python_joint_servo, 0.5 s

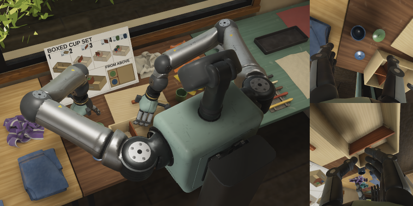R joints 88 28 -106 117 -58 -11 27, 427 -5 161, 5 31 -95, -85 52 12, 18, tips 0 -19 145, 23 17 147, 0 17 147, -23 17 147. L joints 101 35 -119 98 -66 5 -109, 537 210 165, 0 0 -100, 17 -99 0, 126, tips 0 76 145, 23 -74 147, 0 -74 147, -23 -74 147. Torso joints 792. Base. Camera -416 563 1554, 50 -38 -78, -55 -83 5
right.servo_j([1.543, 0.492, -1.845, 2.043, -1.004, -0.191, 0.476])
right.gripper.move(0.018)
right.move_thumb(0.000, -0.019, 0.145)
right.move_index(0.023, 0.017, 0.147)
right.move_middle(0.000, 0.017, 0.147)
right.move_ring(-0.023, 0.017, 0.147)
left.servo_j([1.757, 0.616, -2.077, 1.715, -1.151, 0.090, -1.894])
left.gripper.move(0.126)
left.move_thumb(0.000, 0.076, 0.145)
left.move_index(0.023, -0.074, 0.147)
left.move_middle(0.000, -0.074, 0.147)
left.move_ring(-0.023, -0.074, 0.147)
torso.move(0.792)
base.move(0.000, 0.000, 0.000)

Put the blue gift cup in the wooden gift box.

right.servo_j([1.597, 0.514, -1.843, 2.027, -1.163, -0.139, 0.787])
right.move_ring(-0.023, 0.016, 0.147)
left.servo_j([1.745, 0.615, -2.069, 1.684, -1.156, 0.095, -1.838])
torso.move(0.788)
